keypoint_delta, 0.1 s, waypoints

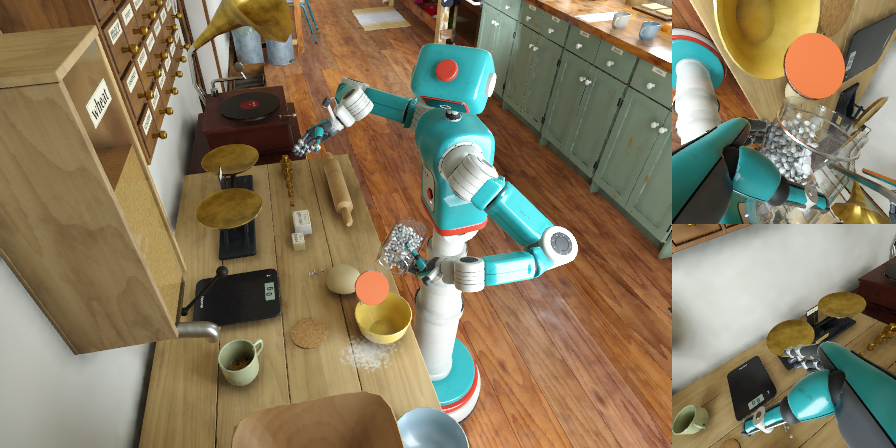R -99 541 922, -45 48 -75, -71 32 63, 63, tips 10 -8 81, 14 69 82, 3 70 83, -8 70 80, -19 69 68. L 120 708 727, -70 -25 67, 13 -97 -23, 63, tips 12 9 81, 13 -72 81, 2 -71 83, -8 -70 81, -18 -62 71. Camera 890, -3 64 77, 100 5 0

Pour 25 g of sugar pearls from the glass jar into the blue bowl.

R500500500500500501500499501 L500500500499505502500492499t501448493i500533502m501521500r501507501l500502501
